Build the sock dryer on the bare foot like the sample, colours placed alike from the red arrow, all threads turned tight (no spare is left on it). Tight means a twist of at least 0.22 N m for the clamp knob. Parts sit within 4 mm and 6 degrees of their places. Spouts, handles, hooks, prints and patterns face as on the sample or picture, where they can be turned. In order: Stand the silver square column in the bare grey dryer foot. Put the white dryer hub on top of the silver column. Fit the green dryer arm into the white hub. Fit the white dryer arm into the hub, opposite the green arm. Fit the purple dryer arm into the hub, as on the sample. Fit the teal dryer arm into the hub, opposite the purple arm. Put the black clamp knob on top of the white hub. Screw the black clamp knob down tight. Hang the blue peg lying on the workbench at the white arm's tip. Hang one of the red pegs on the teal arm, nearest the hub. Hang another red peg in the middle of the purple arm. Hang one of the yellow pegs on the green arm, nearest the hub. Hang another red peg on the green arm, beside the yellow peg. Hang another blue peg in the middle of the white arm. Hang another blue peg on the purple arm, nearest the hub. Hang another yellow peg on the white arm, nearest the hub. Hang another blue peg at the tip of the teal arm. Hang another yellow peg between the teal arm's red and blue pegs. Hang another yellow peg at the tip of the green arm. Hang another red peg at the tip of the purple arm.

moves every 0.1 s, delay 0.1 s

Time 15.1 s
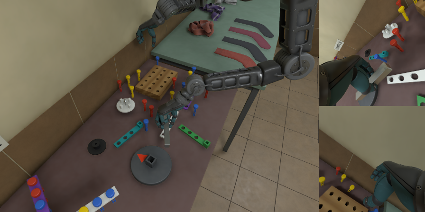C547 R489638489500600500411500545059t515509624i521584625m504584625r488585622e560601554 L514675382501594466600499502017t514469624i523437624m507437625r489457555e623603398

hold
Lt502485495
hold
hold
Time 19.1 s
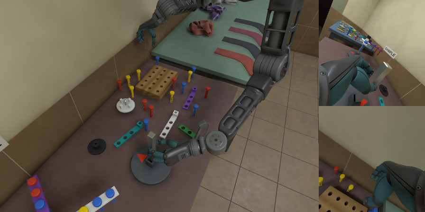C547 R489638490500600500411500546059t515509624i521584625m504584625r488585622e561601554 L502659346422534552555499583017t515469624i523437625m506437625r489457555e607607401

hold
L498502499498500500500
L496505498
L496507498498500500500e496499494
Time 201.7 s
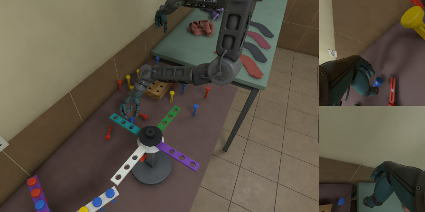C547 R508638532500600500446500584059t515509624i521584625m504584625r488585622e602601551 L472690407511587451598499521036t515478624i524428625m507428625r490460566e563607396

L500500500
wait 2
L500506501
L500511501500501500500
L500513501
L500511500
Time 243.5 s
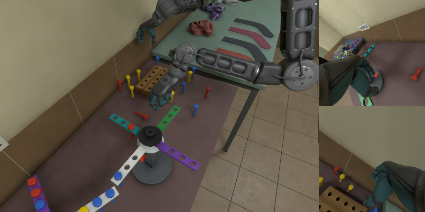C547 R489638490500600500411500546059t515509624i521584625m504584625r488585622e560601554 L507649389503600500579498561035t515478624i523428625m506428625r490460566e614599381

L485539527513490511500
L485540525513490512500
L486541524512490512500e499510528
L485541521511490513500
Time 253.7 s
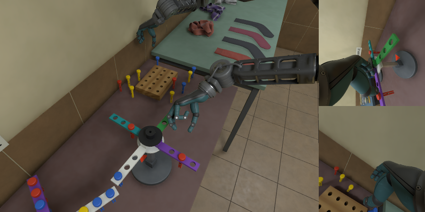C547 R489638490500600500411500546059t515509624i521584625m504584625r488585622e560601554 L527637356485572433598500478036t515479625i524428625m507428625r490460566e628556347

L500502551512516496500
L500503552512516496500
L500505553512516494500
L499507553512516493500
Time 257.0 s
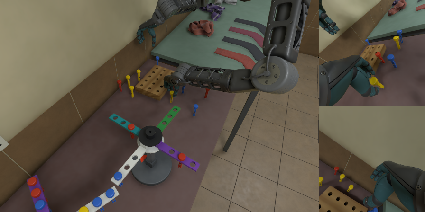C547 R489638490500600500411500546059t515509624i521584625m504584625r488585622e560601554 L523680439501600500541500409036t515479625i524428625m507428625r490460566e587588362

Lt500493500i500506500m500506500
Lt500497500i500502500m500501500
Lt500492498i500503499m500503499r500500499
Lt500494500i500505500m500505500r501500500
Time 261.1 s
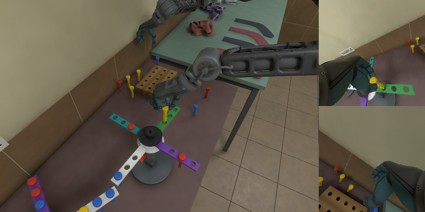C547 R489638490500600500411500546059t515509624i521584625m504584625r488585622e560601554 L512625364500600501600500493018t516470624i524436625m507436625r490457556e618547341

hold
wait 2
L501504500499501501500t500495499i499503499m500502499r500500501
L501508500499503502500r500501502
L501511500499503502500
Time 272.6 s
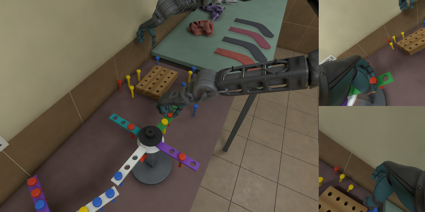C547 R489638490500600500411500546059t515509624i521584625m504584625r488585622e560601554 L517645373499600501593501464021t515471624i523435625m506435625r490458556e614553341

Li500497500
Lt500503500r500501503
Lr500501505
Lt500502500i500499500r500501505
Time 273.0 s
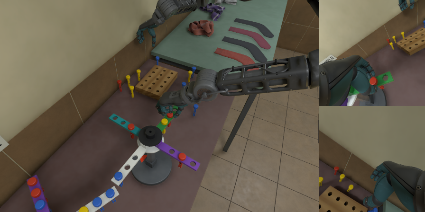C547 R489638490500600500411500546059t515509624i521584625m504584625r488585622e560601554 L517645373499600501593501464028t515475624i524431625m506431625r490459558e614553341

Lr500501506
Lr500501505
hold
hold
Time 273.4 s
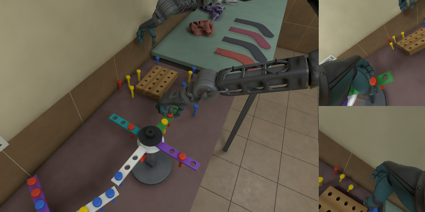C547 R489638490500600500411500546059t515509624i521584625m504584625r488585622e560601554 L517645373499600501593501464030t515476624i524430625m506431625r490460565e614553341

L502491506500503500500t500503500i500498500m500497500
L505483514500507500500
L509482527500512500500i500498500
L513488538500516499500
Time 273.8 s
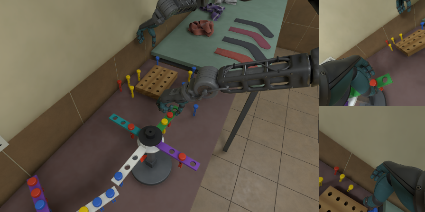C547 R489638490500600500411500546059t515509624i521584625m504584625r488585622e560601554 L518640376499600501591501458035t515478624i524429625m506428625r490460565e615551341

L516496545500519499500
L516502547500520500500
L516508547500520500500
L515513548500520500500
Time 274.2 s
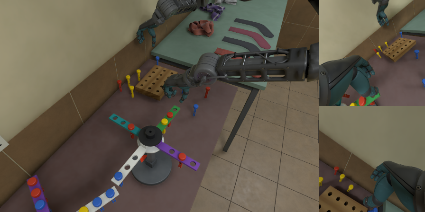C547 R489638490500600500411500546059t515509624i521584625m504584625r488585622e560601554 L524639394500600501577501436036t515479624i524428625m506428625r490460565e613554341

L515517548500519500500
L515520548500519500500
L515520549500519500500
L515520549500520500500
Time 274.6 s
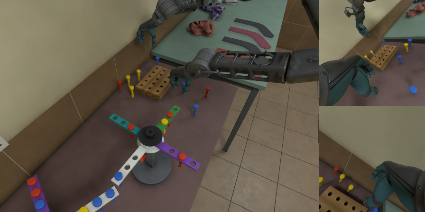C547 R489638490500600500411500546059t515509624i521584625m504584625r488585622e560601554 L530646414500600501557500418036t515479624i524428625m506428625r490460565e607564345

L514520548500520500500
L513520547500519500500
L511520545500519500500
L510520543500519500500
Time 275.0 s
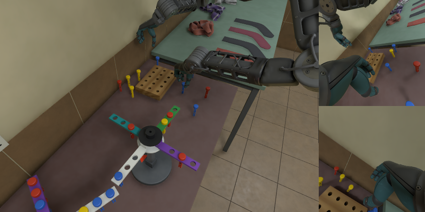C547 R489638490500600500411500546059t515509624i521584625m504584625r488585622e560601554 L536654433500600501533500406036t515479624i524428625m506428625r490460565e598576351

L509522539500520500500
L508524537500520499500e468522521
L507527535500519499500e467521523
L505528532500518500500
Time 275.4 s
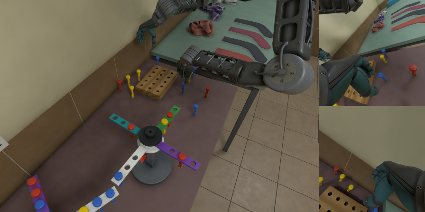C547 R489638490500600500411500546059t515509624i521584625m504584625r488585622e560601554 L539664449501600500506500400036t515479624i524428625m506428625r490460565e586586359

L505527524500514500500
L503522515500509500500
L501514506500504500500
L500506502500502500500
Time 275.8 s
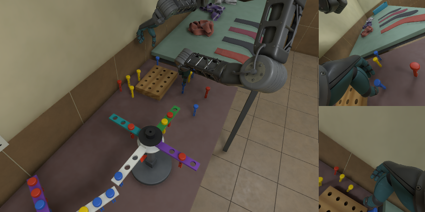C547 R489638490500600500411500546059t515509624i521584625m504584625r488585622e560601554 L540674458501600500488500401036t515479624i524428625m506428625r490460565e579591366

hold
hold
hold
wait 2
L500505500
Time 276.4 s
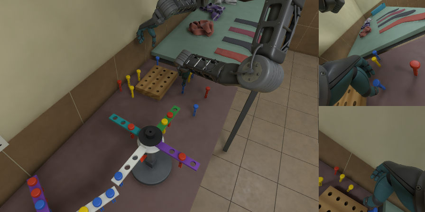C547 R489638490500600500411500546059t515509624i521584625m504584625r488585622e560601554 L540674458501600500487500401036t515479624i524428625m506428625r490460565e579591367

L500510499
L500513500
L500512500
hold
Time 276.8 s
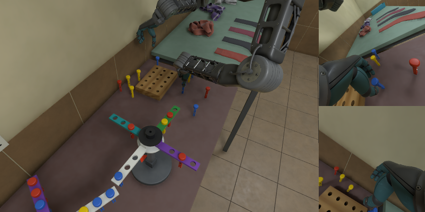C547 R489638490500600500411500546059t515509624i521584625m504584625r488585622e560601554 L540678458501600500487500401036t515479624i524428625m506428625r490460565e579592368

L500503500
L500500500
Lt500488500i500512500m500512500
Lt501495500i500502500m500502500
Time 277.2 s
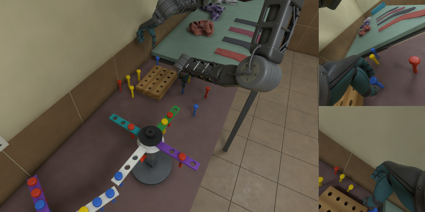C547 R489638490500600500411500546059t515509624i521584625m504584625r488585622e560601554 L540680458501600500488500401031t515476625i524430626m506430626r490460565e579592368

Lt500496500i500503500m500504500
Lt500496500i500505500m500505500
Li500505500m500506500
Lt500495500i500505500m500505500
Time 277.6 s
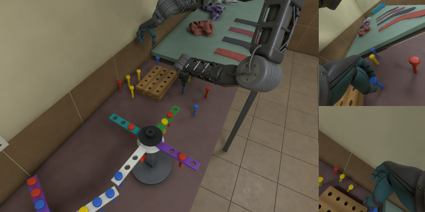C547 R489638490500600500411500546059t515509624i521584625m504584625r488585622e560601554 L540679458501600500487500401019t515471625i524437626m506436626r490460565e579592368

Lt501496498i500501499m500502498
Lt501491497i499503498m500503497r500499498
Lm500504498r500500497
Li499504499r500500497
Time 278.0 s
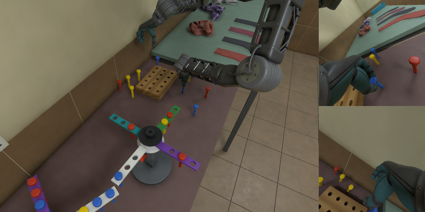C547 R489638490500600500411500546059t515509624i521584625m504584625r488585622e560601554 L540680458501600500488500401018t515470624i524436625m506437625r490460564e579592368

Lr500500497
Lr500500497
Lt500492498r500500497
L500498499
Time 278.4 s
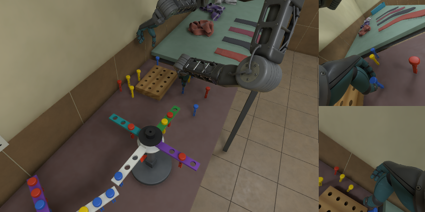C547 R489638490500600500411500546059t515509624i521584625m504584625r488585622e560601554 L540680458501600500488500401018t515470624i524437625m506437625r490460560e579592368

L498488496500499500500r500499497
L496477491500498500500
L491465481499496500500
L487459472499495500500r500499499
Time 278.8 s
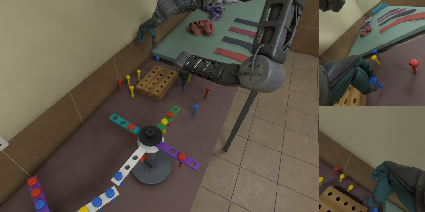C547 R489638490500600500411500546059t515509624i521584625m504584625r488585622e560601554 L539671454501600500490500400018t515470624i524437625m506437626r490459557e580589364

L484457464500493500500
L483459462500492500500
L482462460500491500500r499499499
L481463459500491500500
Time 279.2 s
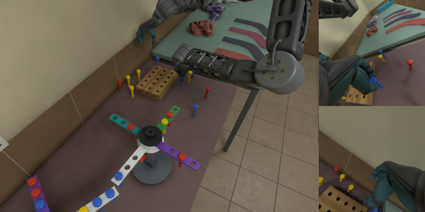C547 R489638490500600500411500546059t515509624i521584625m504584625r488585622e560601554 L532655439501600500501500400018t515470624i524437625m506437626r490458556e585578353

L480465457500490499500
L480467457500490499500
L479470456500488500500
L479472454500487500500
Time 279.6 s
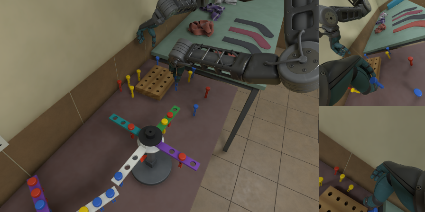C547 R489638490500600500411500546059t515509624i521584625m504584625r488585622e560601554 L524641422501600500515500401018t515470624i524437625m506437626r489457556e591567345

L479474452500486500500
L478476452500486500500
L478478451500486500500e511478491
L478479451500485500500
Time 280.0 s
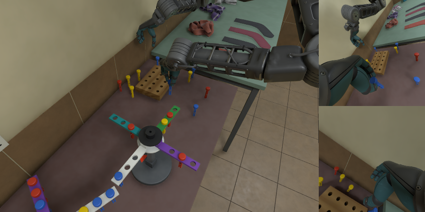C547 R489638490500600500411500546059t515509624i521584625m504584625r488585622e560601554 L516631402501600500534500406018t515470624i524437625m506437626r489457556e597559341

L477479449500484500500
L478480450500484500500
L479480450500485500500
L479480450500485500500
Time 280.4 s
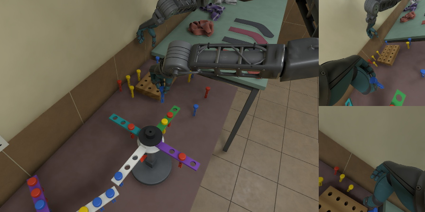C547 R489638490500600500411500546059t515509624i521584625m504584625r488585622e560601554 L507622382501600501554500416018t515470624i524437625m506437626r489457556e601553339

L479481449500485500500
L479482448499485500500
L479483448499485500500
L479485448500485500500
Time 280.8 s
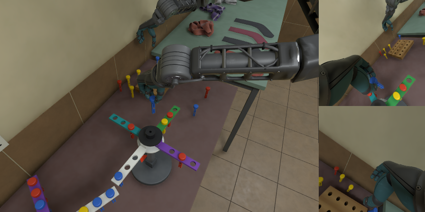C547 R489638490500600500411500546059t515509624i521584625m504584625r488585622e560601554 L499615361501600500570500429018t515470624i524437625m506437626r489457556e600550338

L479490448500484500500e489495498
L478495447499484500500
L478503447499483501500
L478511448500482501500
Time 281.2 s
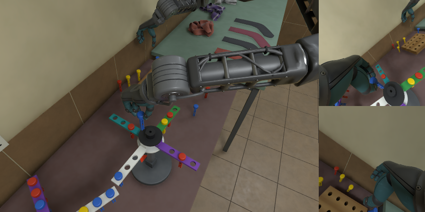C547 R489638490500600500411500546059t515509624i521584625m504584625r488585622e560601554 L490613339500600501584500446018t515470624i524437625m506437626r489457556e595549338

L479520451500482500500
L480526456499484500500
L485527469499488500500
L492524481499492500500
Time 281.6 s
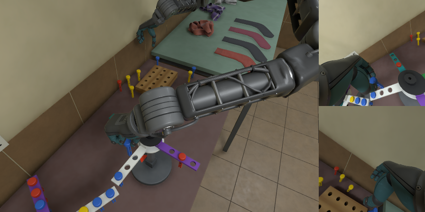C547 R489638490500600500411500546059t515509624i521584625m504584625r488585622e560601554 L483621322500600501594500466018t515470624i524437625m506437626r489457556e586554340

L497515491
L498507497
L499501499
hold
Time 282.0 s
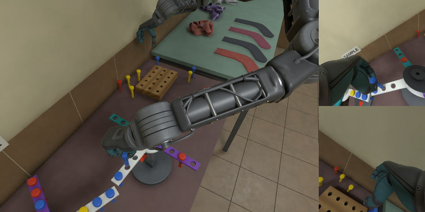C547 R489638490500600500411500546059t515509624i521584625m504584625r488585622e560601554 L482625319500600501595500469018t515470624i524437625m506437626r489457556e584556341

L500500500500499500500
hold
hold
Lt499492498i500504499m500505498
hold
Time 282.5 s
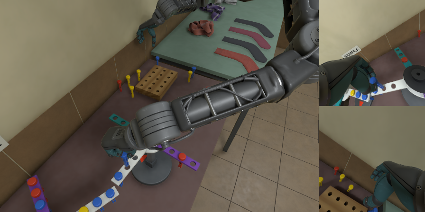C547 R489638490500600500411500546059t515509624i521584625m504584625r488585622e560601554 L482625320500600501595500470018t515470624i524437625m506437626r489457556e584556341

hold
L501504500500502501500
L501508500499503501500
L501511500
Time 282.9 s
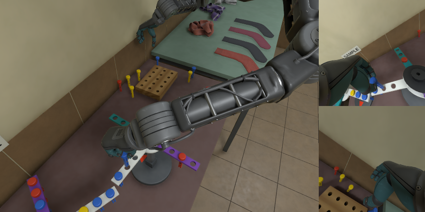C547 R489638490500600500411500546059t515509624i521584625m504584625r488585622e560601554 L482626319500600501595501468018t514470624i524437625m506437625r489457556e584557341

L500512500
L500518500
L500524500
L500529501
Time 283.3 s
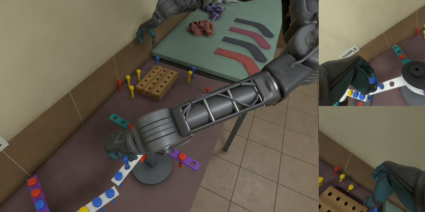C547 R489638490500600500411500546059t515509624i521584625m504584625r488585622e560601554 L482632319499600500595500467018t514470624i524437625m506437625r489457556e583560342

L500530501e490511507
L500525500t501492498e491508506
L500517500
L499509501
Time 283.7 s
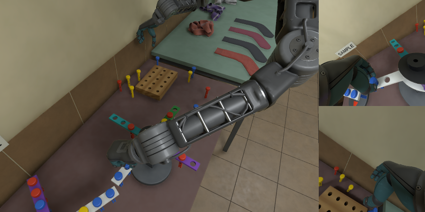C547 R489638490500600500411500546059t515509624i521584625m504584625r488585622e560601554 L483643319499600500595500468018t514470624i524437625m506437625r489457556e579563345

L497503502
hold
Lt501494499i499502500m500504499
Lt500498500i500501500m500501500
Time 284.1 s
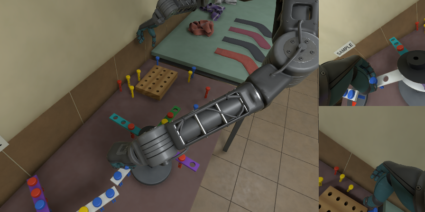C547 R489638490500600500411500546059t515509624i521584625m504584625r488585622e560601554 L482645320499600500595500467018t514470624i524437625m506437625r489457556e578564345

Lt500501500i500499500m500499500
Lt500503500i500497500m500497500
Lt500505500i500495500m500495500
Lt500505500i500495500m500494500r500502504
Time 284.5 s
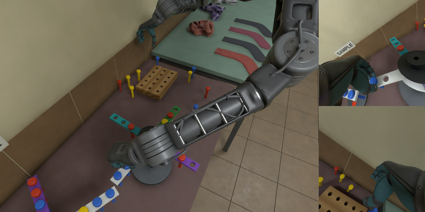C547 R489638490500600500411500546059t515509624i521584625m504584625r488585622e560601554 L482645320499600500595500467023t514473624i524435626m506435626r489457556e578564345

Lt500503500m500496500r500501505
Lr501501505
Lr501501506
hold
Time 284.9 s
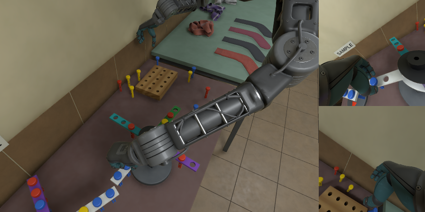C547 R489638490500600500411500546059t515509624i521584625m504584625r488585622e560601554 L482645320499600500595500467031t514476624i524431626m506430626r490459561e578564345

Lr500501504
Lt501500500
hold
hold
L503489504501501500500t500502500i500497500m500498500
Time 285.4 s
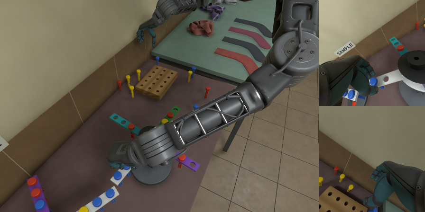C547 R489638490500600500411500546059t515509624i521584625m504584625r488585622e560601554 L482645320499600500595500467031t515476624i524431626m506430626r490460566e578564345

L508478510501503500500
L518471520500506500500
L526472531500509500500
L531477541500512500500
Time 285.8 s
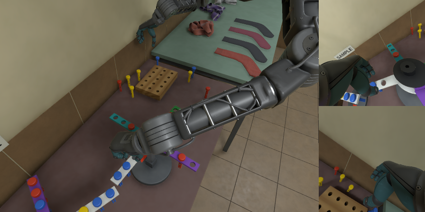C547 R489638490500600500411500546059t515509624i521584625m504584625r488585622e560601554 L488635328499600500592501461035t515478624i524428626m506428626r490460566e589559341

L532483545500513500500
L533491547501514499500e530484495
L533497548501515499500
L532502548501515500500
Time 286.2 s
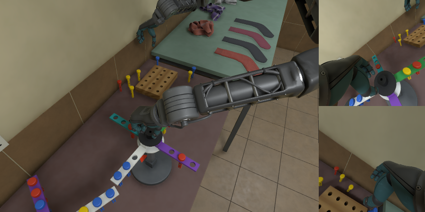C547 R489638490500600500411500546059t515509624i521584625m504584625r488585622e560601554 L500630346500600500583500444036t515478624i524428626m506428626r490460566e602552339

L532507549501515500500
L534510547501514499500
L535511545500513499500
L536512543500511500500
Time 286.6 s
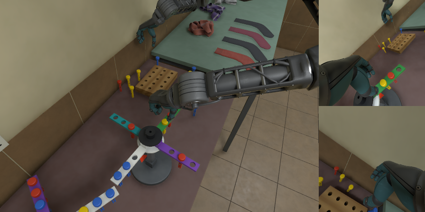C547 R489638490500600500411500546059t515509624i521584625m504584625r488585622e560601554 L514633365500600500570500429036t515478624i524428626m506428626r490460566e610550339

L537514542501510500500
L538517541501509499500
L538519540500509499500
L536523539500509500500
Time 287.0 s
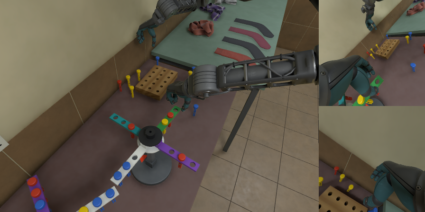C547 R489638490500600500411500546059t515509624i521584625m504584625r488585622e560601554 L528640382501600500560500420036t515478624i524428626m506428626r490460566e616549340

L534526539501509500500
L531529539501510500500e498510502
L528532538500510500500e495515503
L526535537500510500500
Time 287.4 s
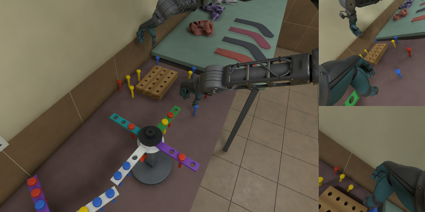C547 R489638490500600500411500546059t515509624i521584625m504584625r488585622e560601554 L541651398500600500549500413036t515478624i524428626m506428626r490460566e616553342

L525538537500510500500
L522540535500510500500
L519540531500509500500
L513535523500506500500
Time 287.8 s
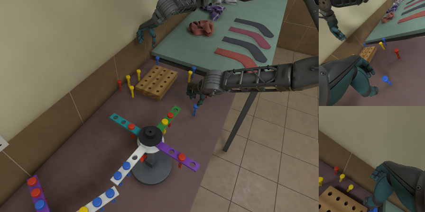C547 R489638490500600500411500546059t515509624i521584625m504584625r488585622e560601554 L550667412501600500537500407036t515478624i524428626m506428626r490460566e612565346

L508527514500504500500
L503515506
L501506502
L500501500
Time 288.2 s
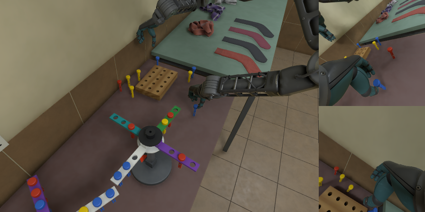C547 R489638490500600500411500546059t515509624i521584625m504584625r488585622e560601554 L552674416501600500534500406036t515478624i524428626m506428626r490460566e610570348

hold
L500500500
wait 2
L500505500
L500510500
L500513500
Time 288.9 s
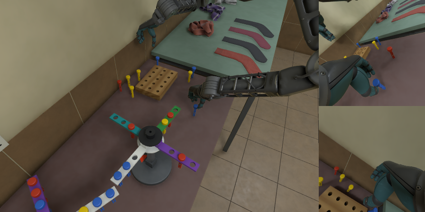C547 R489638490500600500411500546059t515509624i521584625m504584625r488585622e560601554 L552676416501600500534500406036t515478624i524428626m506428626r490460566e610571349

L500511500499500499500
L500507500
hold
hold
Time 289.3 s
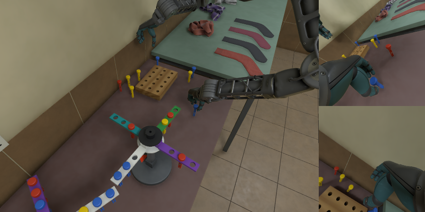C547 R489638490500600500411500546059t515509624i521584625m504584625r488585622e560601554 L552679416501600499534499406036t515478624i524428626m506428626r490460566e609573350

Lt500493500i500507500m500507500
Lt500497500i499502500m500502500
Lt501493499i499504499m500504499r500500499
Lt500495500i500506500m500506500r500499500
Lt500496500i500505500m500506500
